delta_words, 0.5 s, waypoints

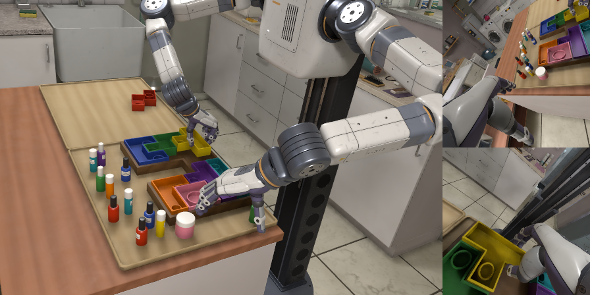R 10 654 1177, -2 100 5, 87 -1 50, 41, tips 15 18 124, 24 75 125, 6 74 126, -10 43 56, -22 42 51. L 87 516 646, 0 100 0, 89 0 -47, 96, tips 15 12 123, 21 -106 124, 4 -106 125, -13 -107 122, -28 -104 102. Base. Camera 715, 6 49 87, 99 -12 0

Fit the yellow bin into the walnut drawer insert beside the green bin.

R down 9 away 3 tipaway 0 close 15t502529492i499485497m499486496r500499500l501500500 L right 0
